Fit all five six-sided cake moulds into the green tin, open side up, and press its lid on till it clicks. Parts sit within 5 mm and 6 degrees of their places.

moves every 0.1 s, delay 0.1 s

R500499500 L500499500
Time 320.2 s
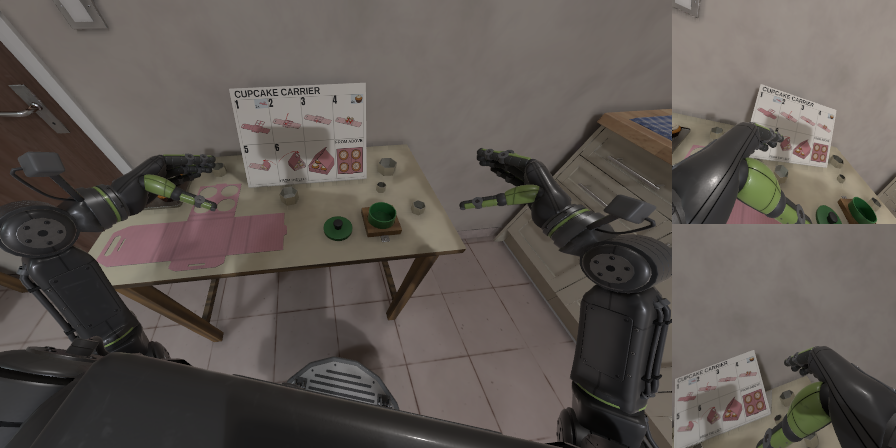C551 R565569330427537557544462581096t515488623i521606624m504606625r487607622l472604602e595618231 L436572332583546532528516405096t515512623i521394624m504394625r487393622l472396602e409622257 E510551

B503503506
B510511521
R499500501 B518521539
B523529552
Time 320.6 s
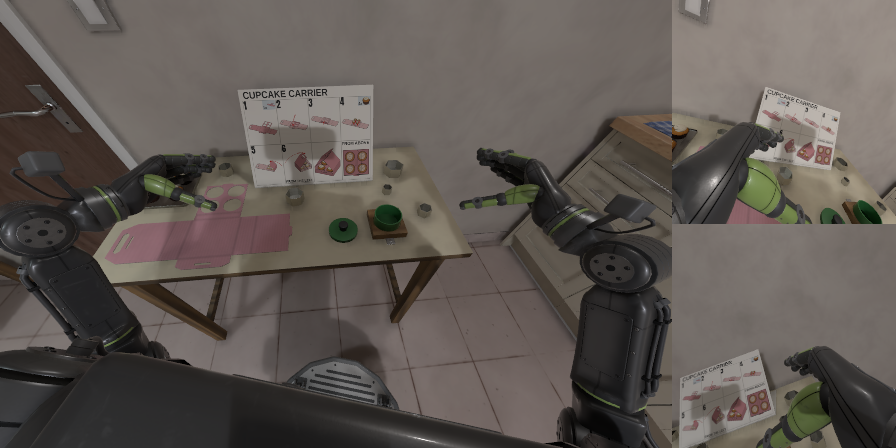C551 R565569331426537557544462581096t515488623i521606624m504606625r487607622l472604602e595618230 L436571332582546533528517406096t515512623i521394624m504394625r487393622l472396602e409622259 E510551

B525532556
B522528550
B516520536
B507509517
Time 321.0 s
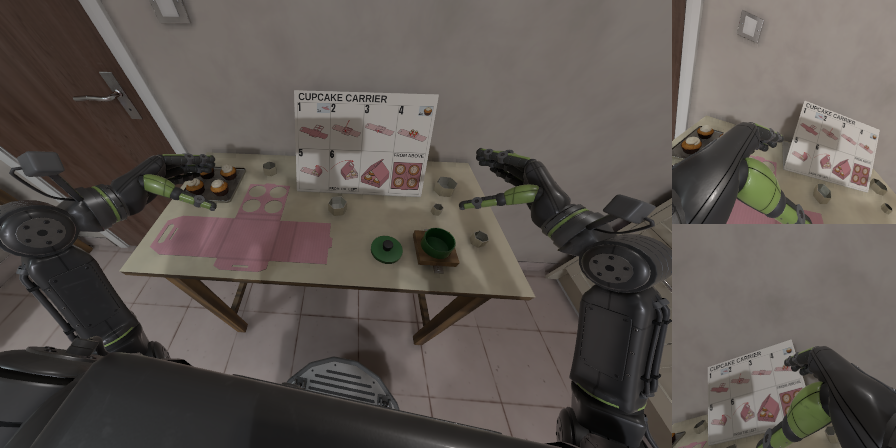C551 R565570330427538557543462582096t515488623i521606624m504606625r487607622l472604602e597618227 L436572331583546532528516405096t515512623i521394624m504394625r487393622l472396602e412621256 E510551

hold
hold
hold
hold
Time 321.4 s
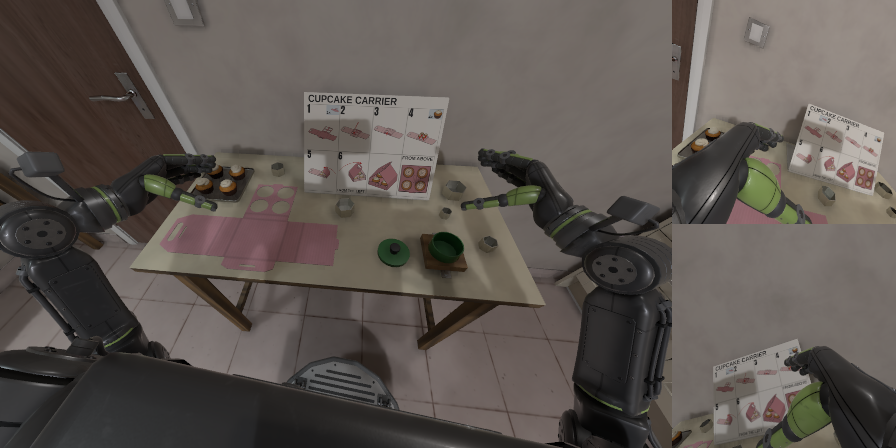C551 R566569330427537557544462581096t515488623i521606624m504606625r487607622l472604602e595618232 L436571332582546533528517405096t515512623i521394624m504394625r487393622l472396602e408622258 E510551

hold
hold
hold
hold
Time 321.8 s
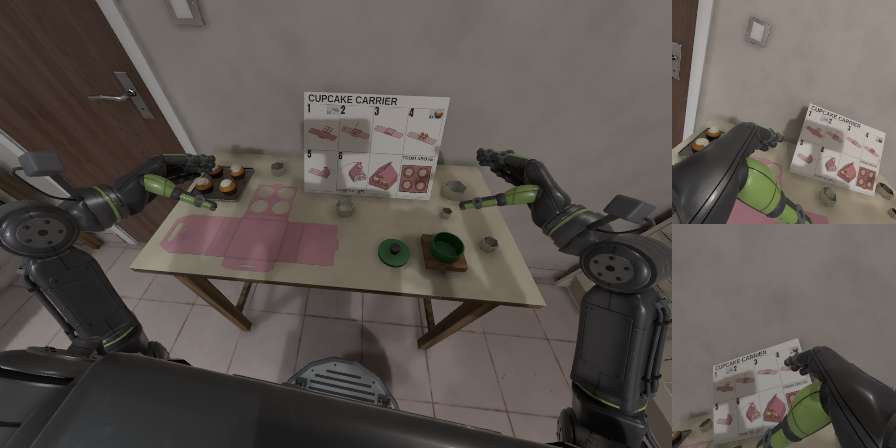C551 R565569330427537557544462581096t515488623i521606624m504606625r487607622l472604602e595618231 L436572332583546532528516405096t515512623i521394624m504394625r487393622l472396602e409622257 E510551

hold
Ri499500500m500495500r500499500
Ri497500500m500471496r500482501l500495503
Ri495500500m501446477r501452490l503467506
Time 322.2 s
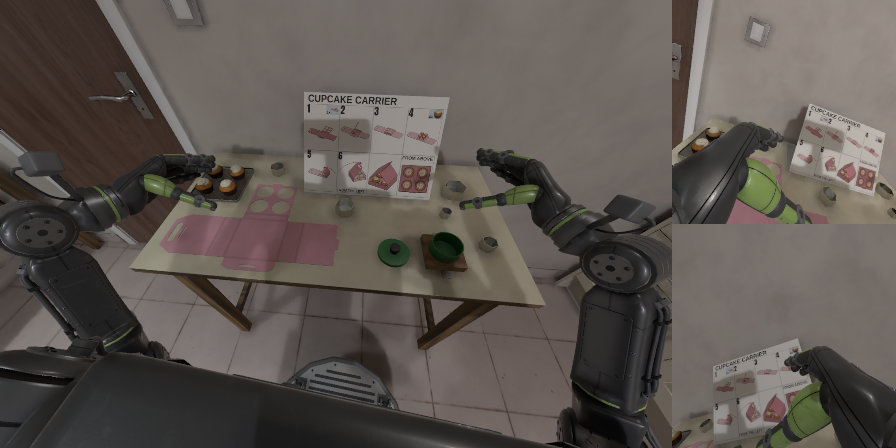C551 R565569330427537557544462581096t515488623i521606624m504603625r487606622l472604602e595618231 L436572332583546533528516405096t515512623i521394624m504394625r487393622l472396602e409622258 E510551

Ri495500500m502447460r502437461l507440489
Rm502468455r502455449l507442460
Rr501481459l502469454
Rm500499489l500494469
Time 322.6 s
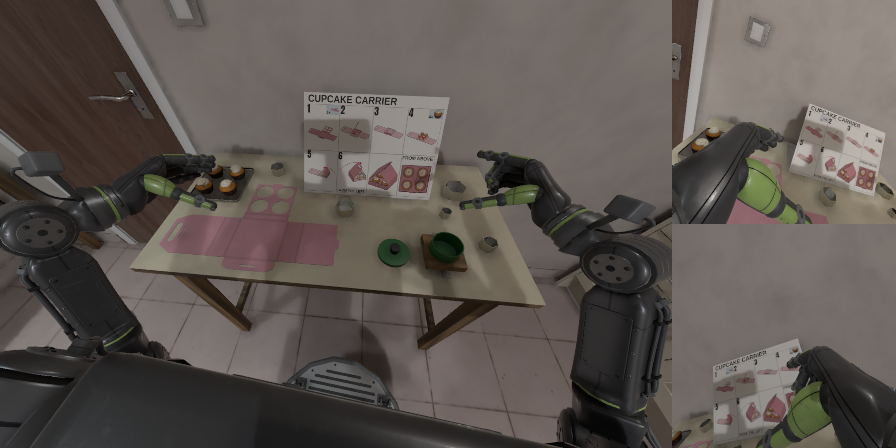C551 R565569330427537557544462581072t515488623i515605624m506544578r489540574l478537572e595618231 L436572332583546532528516405096t515512623i521394624m504394625r487393622l472396602e409622258 E510551

Rm500499496r501500496l501501489
Rr501500498l500501497
Rr501500498l501500498
R502501502499501500500t500509502i500490502r500500496
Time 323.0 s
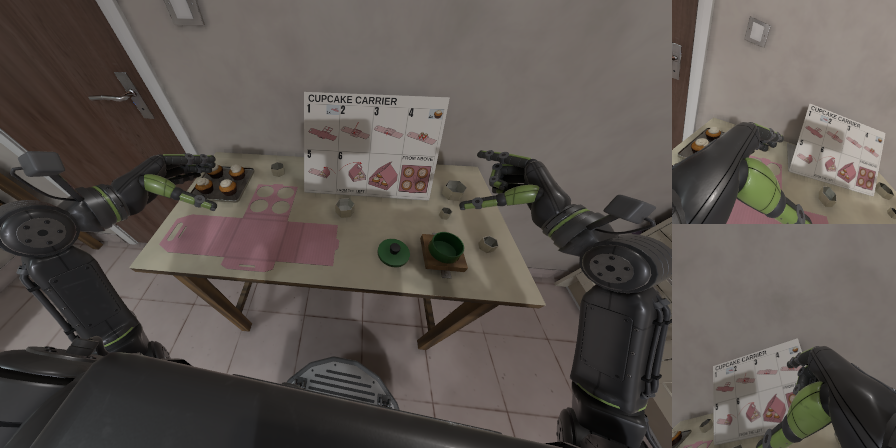C551 R565569330427537557544462581072t515488623i515605624m506543574r490540569l478539561e595618231 L436572332583546532528516405096t515512623i521394624m504394625r487393622l472396602e409622257 E510551

R506506507497504499500t500512502
R510511513494507499500t500508501i500491501
R515517518490509498500t500504500i500496500
R519520522488511497500t500499500i500499500
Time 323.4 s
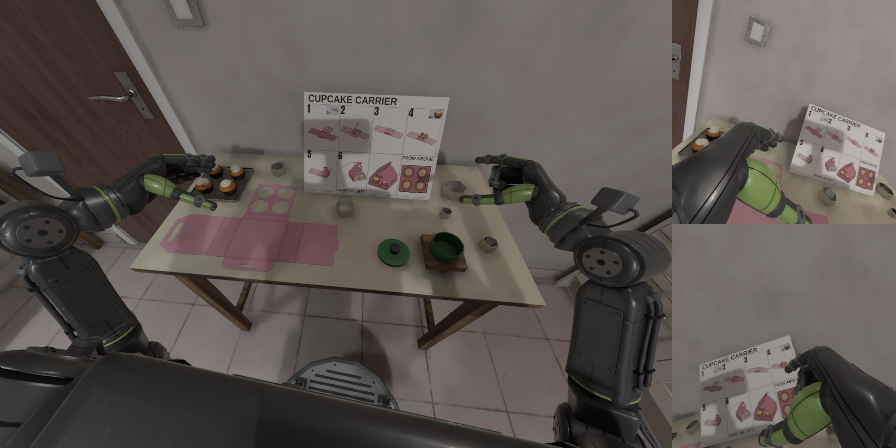C551 R569573334431542559549467580056t515498625i515595626m506543574r490540566l479539560e595618233 L436572332583546533528516405096t515512623i521394624m504394625r487393622l472396602e409622258 E510551

R520521525488513497500t500509501i500490501m500500498r500501499l500501499
R520522525488514497500t500501500i500498500m500501500r500501500l500501500
R520522525487513497500t500509501i500491501m500500499r500501499l500500499
R521522525487513497500t500497499i500505499m500500501r500500501l500500501
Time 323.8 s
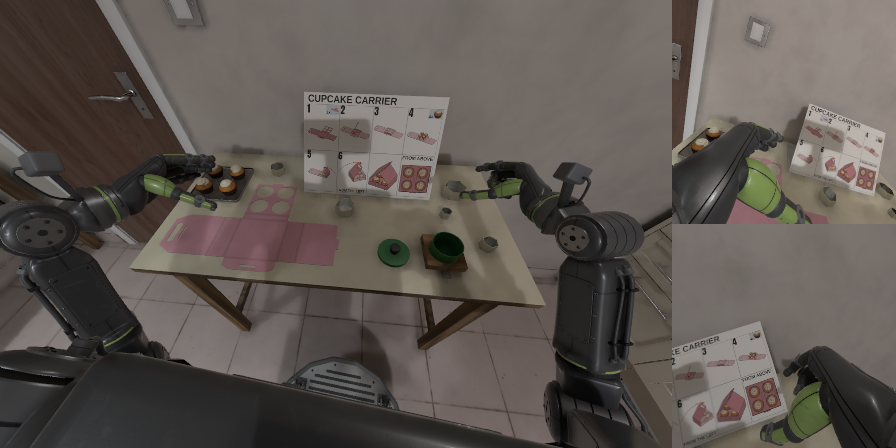C551 R578583345445556562563479575049t515502625i515589626m506544573r490540566l479540559e594617240 L436572332583546533528516405096t515512623i521394624m504394625r487393622l472396602e409622257 E510551

R521522526487513497500
R520522525487513497500
R520521525488514497500
R520522526488514496500i500501500
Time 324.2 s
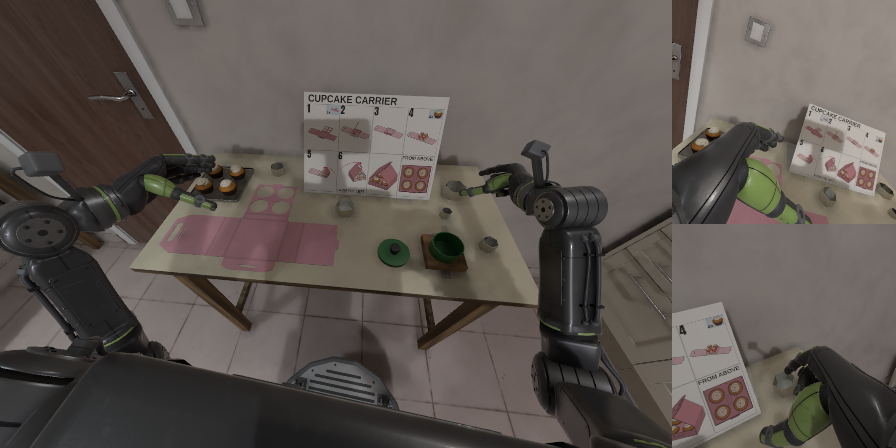C551 R588594356459569559576490565053t515500625i515593625m506543574r490540566l479539560e593613251 L436572332583546533528516405096t515512623i521394624m504394625r487393622l472396602e409622257 E510551

R520522526487513496500
R519521525487513497500
R520521525488513497500
R518519523489512497500
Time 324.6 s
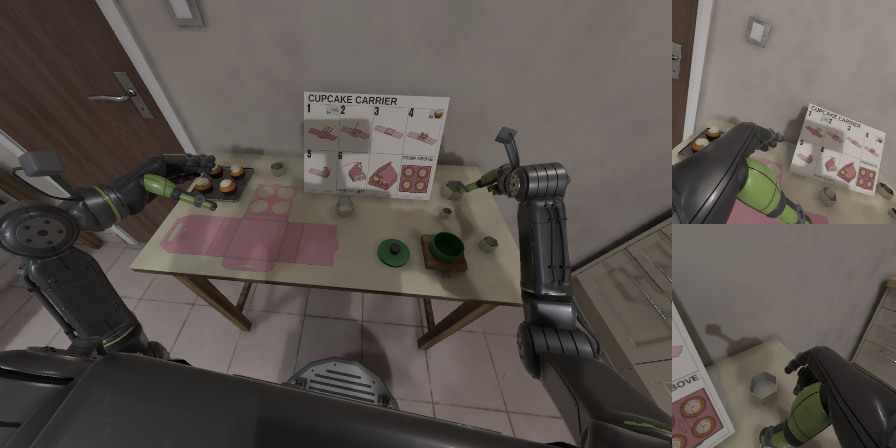C551 R597604367473581552587497550054t515500624i515594625m506543574r490540566l479539560e590608263 L436572332583546533528516405096t515512623i521394624m504394625r487393622l472396602e409622257 E510551

R515515518492509498500
R510510512494506498500
hold
hold
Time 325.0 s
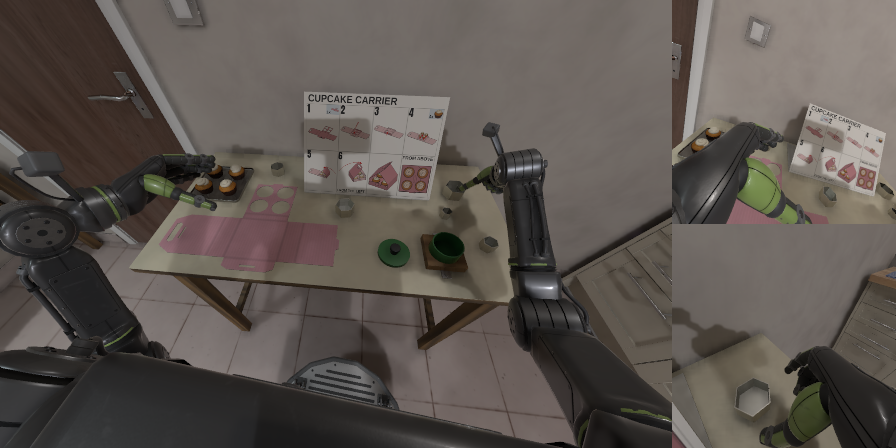C551 R603610374481588544592500539054t515500624i515594625m506543574r490540566l479539560e587602272 L436572332583546532528516405096t515512623i521394624m504394625r487393622l472396602e409622257 E510551

hold
hold
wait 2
R501498499500501500500
hold
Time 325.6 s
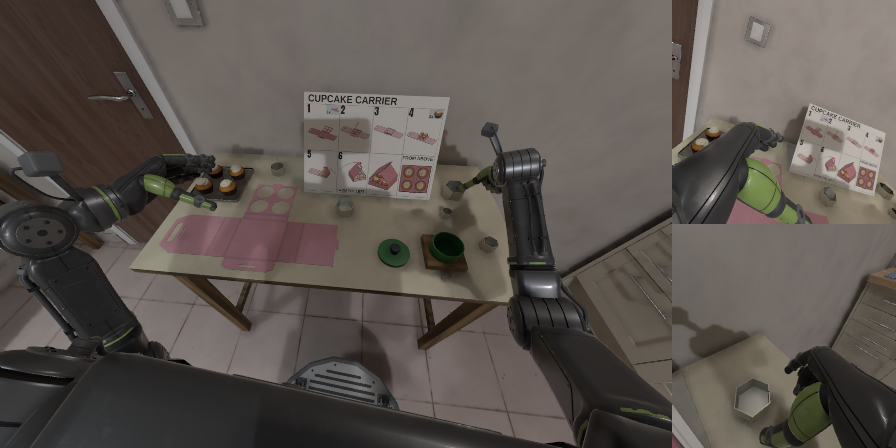C551 R603610374481588545592500539054t515500624i515594625m506543574r490540566l479539560e587602273 L436572332583546532528516405096t515512623i521394624m504394625r487393622l472396602e409622257 E510551

hold
hold
R499502505
R497506512501501501500
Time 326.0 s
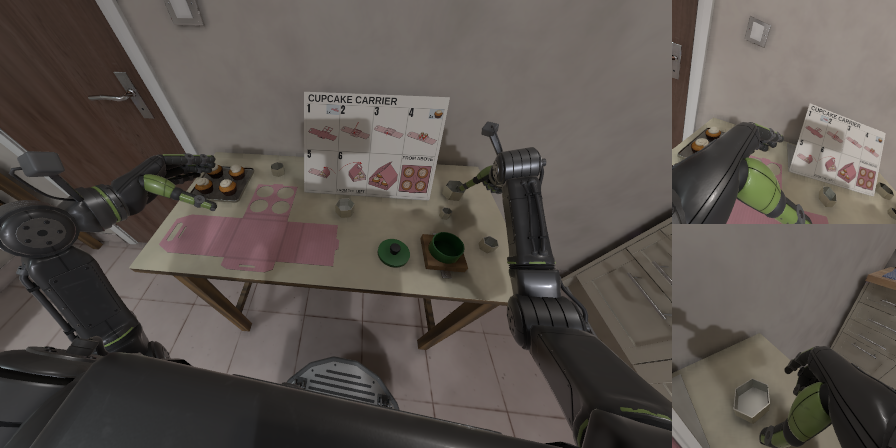C551 R603610374482588545592500538054t515500624i515594625m506543574r490540566l479539560e587602273 L436572332583546532528516405096t515512623i521394624m504394625r487393622l472396602e409622257 E510551

R495512518501502501500
R493518520500502500500
R494521518
R495522513501501500500
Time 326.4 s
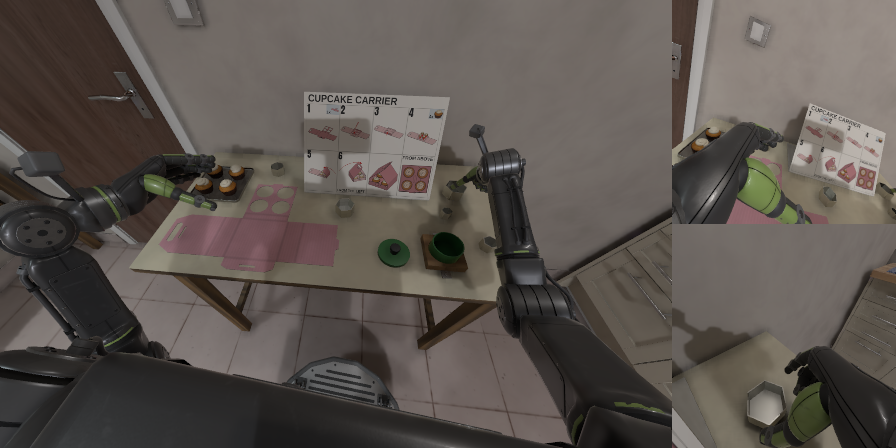C551 R601617382482587545593500536054t515500624i515594625m506543574r490540566l479539560e583600277 L436572332583546532528516405096t515512623i521394624m504394625r487393622l472396602e409622257 E510551

R498518507
R498514503t500506500i500493500
R500508501t500512500i500487500
R500503500t500512500i500488500
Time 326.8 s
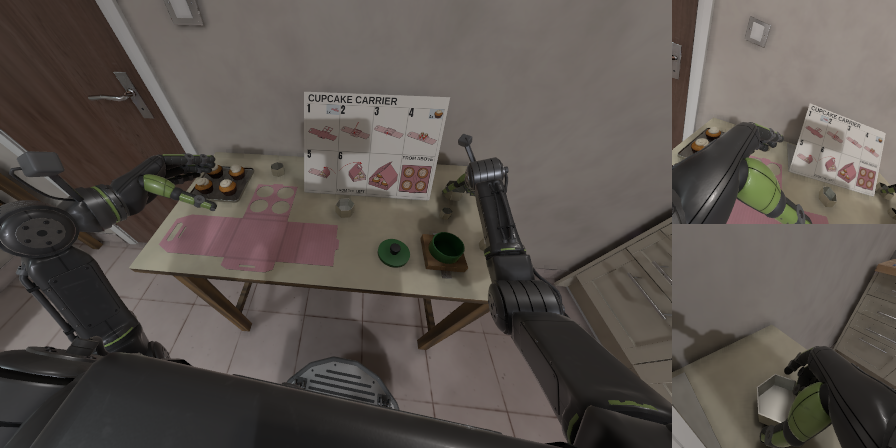C551 R600624386482587546593500536049t515503625i515590625m506543574r490540566l479539560e579600279 L436572331583546532528516405096t515512623i521394624m504394625r487393622l472396602e409622257 E510551

Rt500511500i500494500
Rt500499500i500499500
Rt500503500i500494500r500500499l500500499
Rt500508499i501488499m500500497r500500497l500500497
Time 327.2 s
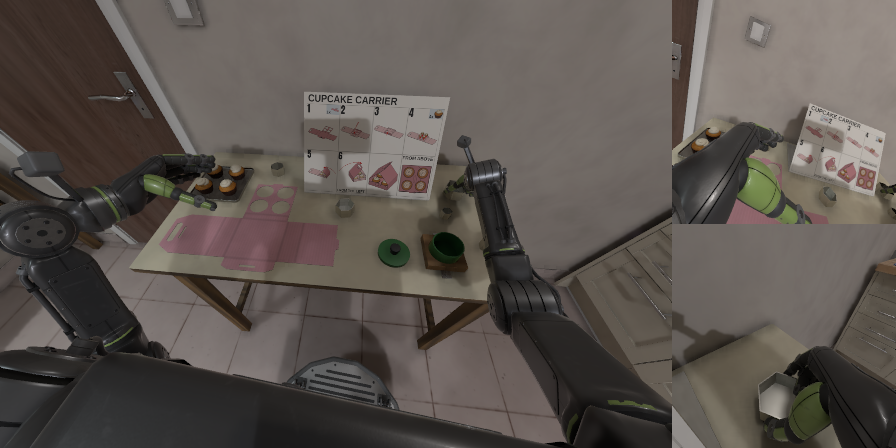C551 R600625386482587546593500536038t515510625i515583625m506543574r490540566l479539560e579600279 L436572332583546532528516405096t515512623i521394624m504394625r487393622l472396602e409622257 E510551

Rt500514499i501485499l501500497
Rt501514499m500500497r500500497
Rt501516498i501485498m500500497r500500497l501501498
Rm500500497l501500498
Rm500500497r500500497l500500498
